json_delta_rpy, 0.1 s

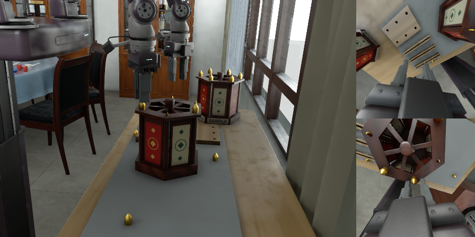R 348 -70 233, 0 1 -100, 51 -86 -1, 26. L 423 221 232, -1 -1 -100, -70 -71 1, 40. Base. Camera 497 -927 471, -5 94 -32, 100 7 4

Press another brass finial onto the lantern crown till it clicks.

{"right": {"position": {"x": 0.8, "y": -10.4, "z": 2.0}}}
